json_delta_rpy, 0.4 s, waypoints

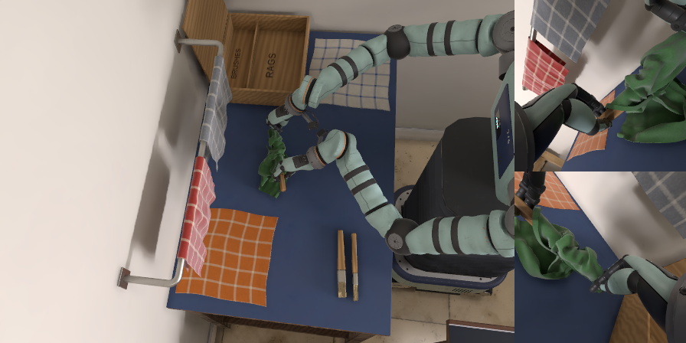R 652 -101 70, 0 0 -100, 98 18 0, 0, tips 11 48 102, 17 34 102, 0 48 108. L 627 56 81, 39 22 -89, -84 -31 -45, 8, tips 12 -28 104, 16 -47 105, 3 -50 104. Base. Camera 519 560 1364, 13 -37 -92, -99 -12 -9

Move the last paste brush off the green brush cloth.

{"right": {"position": {"x": 0.5, "y": -1.6, "z": -0.1}, "rotation": {"roll": -0.2, "pitch": 0.0, "yaw": -0.2}, "thumb": {"thumb_x": 5.7, "thumb_y": 22.3, "thumb_z": -13.8}, "index": {"index_x": -2.4, "index_y": -13.3, "index_z": -8.1}, "middle": {"middle_x": 3.7, "middle_y": -17.3, "middle_z": -9.8}}, "left": {"position": {"x": -0.7, "y": 3.9, "z": -0.1}, "rotation": {"roll": 0.1, "pitch": 0.0, "yaw": 0.2}, "grip": 0.00, "thumb": {"thumb_x": 4.2, "thumb_y": -29.2, "thumb_z": -13.6}, "index": {"index_x": 1.1, "index_y": 18.9, "index_z": -8.8}, "middle": {"middle_x": 0.6, "middle_y": 8.3, "middle_z": -3.8}}, "base": {"forward": 0.0, "left": 0.1, "turn_left": 0.0}}
